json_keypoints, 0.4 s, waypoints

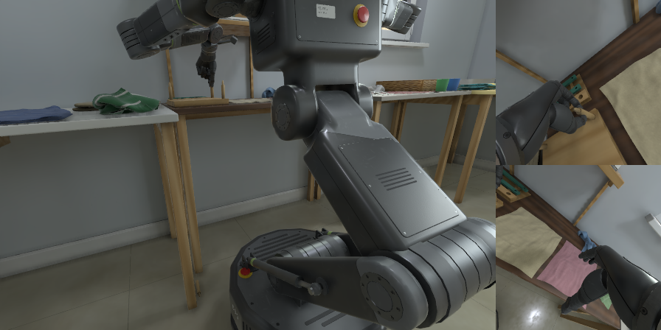R 400 -262 983, 0 0 -100, 100 0 0, 96, tips 15 -12 123, 21 106 124, 4 106 125, -13 107 122, -28 104 102. L 577 111 864, 4 -1 -100, -100 1 -4, 3, tips 16 -33 124, 16 -56 125, 6 -45 63, -10 -43 56, -22 -41 51. Base. Camera -506 430 848, 86 -39 -32, -42 -91 -3
{"right": {"points": [400.1, -262.0, 1103.0, 341.9, -262.0, 983.1, 457.9, -262.0, 982.9], "thumb": [14.9, -12.0, 123.1], "index": [21.1, 105.6, 124.2], "middle": [3.9, 106.3, 125.3], "ring": [-12.5, 106.7, 121.6], "little": [-28.2, 104.3, 102.2]}, "left": {"points": [572.3, 111.5, 984.4, 565.2, 110.9, 864.0, 588.4, 110.8, 864.9], "thumb": [15.6, -32.7, 124.0], "index": [16.1, -56.3, 125.0], "middle": [6.3, -45.5, 62.6], "ring": [-10.2, -43.0, 56.1], "little": [-21.8, -41.5, 50.7]}, "base": [0.0, 0.0, 0.000]}

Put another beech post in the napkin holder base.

{"right": {"points": [400.1, -262.0, 1102.9, 342.0, -262.0, 982.9, 458.0, -261.9, 982.9]}, "left": {"points": [572.2, 111.6, 981.3, 566.5, 111.0, 861.0, 586.5, 110.8, 861.7], "thumb": [16.8, -41.5, 121.7], "index": [17.6, -46.0, 121.2], "ring": [-10.6, -42.5, 55.6], "little": [-21.4, -41.4, 50.6]}}
